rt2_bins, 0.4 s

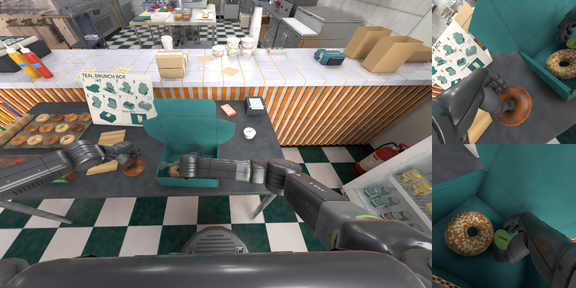R 437 105 30, 5 0 -100, 100 3 5, 63, tips 15 8 124, 21 86 126, 4 86 125, -12 86 122, -28 88 110. L 420 356 107, 2 -1 -100, -98 18 -2, 25, tips 15 -26 124, 21 -66 125, 3 -65 125, -12 -61 121, -27 -63 109. Base. Head -1 51. Camera 69 2 656, 62 -2 -78, -2 -100 0

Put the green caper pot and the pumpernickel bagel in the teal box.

0 124 128 184 128 128 128 86 128 128 128 128 128 128 128 128 128 128 128 128 128 128 128 128 128 128 128 128 128 229 128 128 128 128 128 128 128 128 128 128 128 128 128 128 128 128 128 128 128 128
